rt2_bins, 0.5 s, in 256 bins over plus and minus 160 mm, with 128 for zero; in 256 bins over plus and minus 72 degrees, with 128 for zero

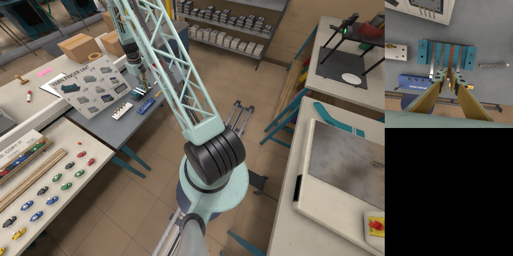R 769 -369 896, 0 0 -100, -1 -100 0, 9. Base. Camera 15 152 1653, 26 -44 -86, -86 -51 0

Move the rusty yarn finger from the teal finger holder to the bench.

0 125 118 159 128 128 136 255 128 128 128
